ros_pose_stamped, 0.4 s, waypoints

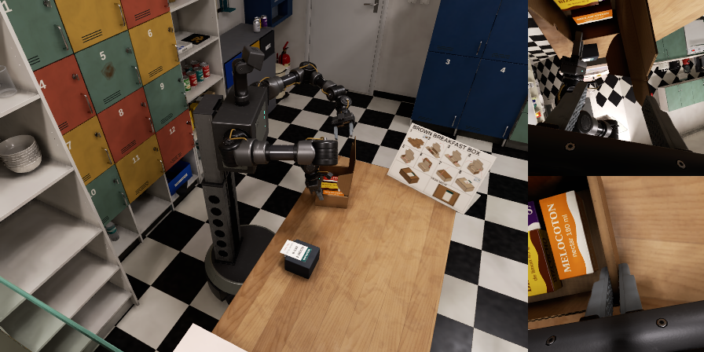R 441 -102 62, 35 0 -94, 1 -100 0, 9. L 520 184 236, 8 -93 -35, 92 -7 39, 67. Base. Camera 474 -1444 1305, -18 75 -64, 98 20 -3
right_pose: {position: {x: 0.4410, y: -0.1022, z: 0.0617}, orientation: {x: 0.984, y: 0.007, z: 0.177, w: 0.000}}
right_gripper: {position: 0.0088}
left_pose: {position: {x: 0.5203, y: 0.1838, z: 0.2360}, orientation: {x: 0.673, y: 0.472, z: -0.285, w: 0.493}}
left_gripper: {position: 0.0668}
base: {forward: 0.0000, left: 0.0000, turn_left: 0.000}

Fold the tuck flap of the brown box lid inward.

right_pose: {position: {x: 0.4406, y: -0.1033, z: 0.0557}, orientation: {x: 0.985, y: 0.007, z: 0.173, w: 0.000}}
right_gripper: {position: 0.0000}
left_pose: {position: {x: 0.5606, y: 0.1790, z: 0.2665}, orientation: {x: 0.516, y: 0.504, z: -0.476, w: 0.503}}
left_gripper: {position: 0.0714}
